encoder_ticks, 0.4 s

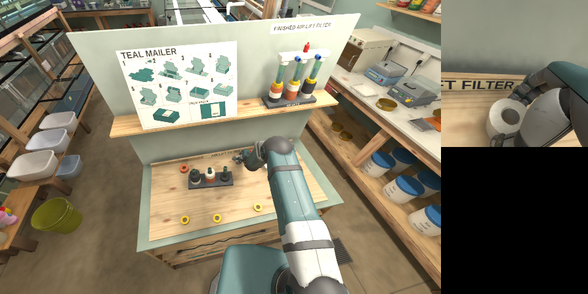R joints -17 75 82 -25 35, 692 230 911, 15 40 -90, 98 -17 9, 47, tips 15 15 124, 22 77 125, 4 77 125. Torso joints 860. Base. Head 14 49. Camera 15 191 1808, 63 15 -76, 23 -97 0
1851,2903,2980,1760,2441,47,15,15,124,22,77,125,4,77,125,860,0,0,2048,2202,2611

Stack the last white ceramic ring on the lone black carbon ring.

1841,2818,3071,1754,2443,33,18,50,115,21,54,120,5,64,122,860,0,0,2048,2202,2611
